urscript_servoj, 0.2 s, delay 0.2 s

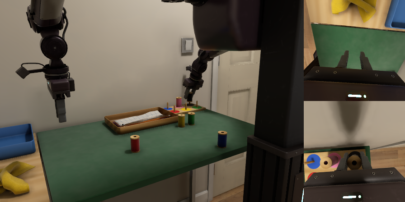R joints 64 31 -84 53 -43 -18 98, 682 -242 845, 43 3 -90, 7 -100 -1, 33. L joints 94 115 -109 116 -71 -9 3, 272 506 954, 10 0 -99, 99 6 10, 32. Torso joints 818. Base. Camera -472 554 1164, 88 -42 -24, -44 -90 -2
servoj([1.1087, 0.5437, -1.4698, 0.9292, -0.7545, -0.3079, 1.7067]) # right
rq_move(180) # right
servoj([1.6450, 2.0018, -1.9095, 2.0164, -1.2336, -0.1488, 0.0468]) # left
rq_move(181) # left
set_torso([0.818])
set_base([0.000, 0.000, 0.0000])

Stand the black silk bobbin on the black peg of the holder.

servoj([1.0929, 0.5270, -1.4735, 0.8956, -0.7302, -0.2989, 1.6901]) # right
rq_move(188) # right
set_base([0.000, 0.000, -0.0002])
